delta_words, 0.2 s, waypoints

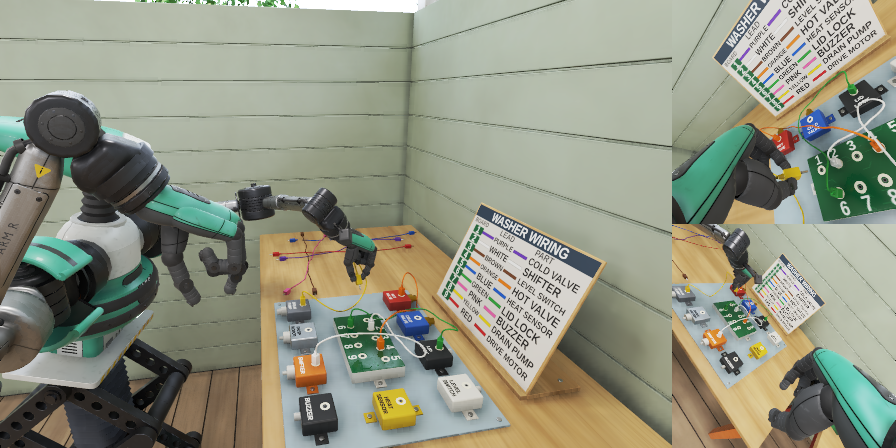R -146 216 407, 1 100 0, 84 -1 54, 15, tips 15 26 125, 15 68 125, 7 44 74, -10 40 66, -21 39 59. L 55 422 864, -6 99 15, -92 1 -40, 3, tips 16 -34 124, 16 -59 126, 7 -45 63, -10 -43 57, -22 -42 51. Base. Camera 594, 0 32 95, 100 0 0

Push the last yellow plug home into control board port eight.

R left 1 down 1 near 1 cw 1t500500500i500500500m500500500r500500500l501500499 L down 20 near 50 tipaway 8 cw 11 tipleft 2 close 3t502488496i502511496m500500500r500500500l501500500 B500500500
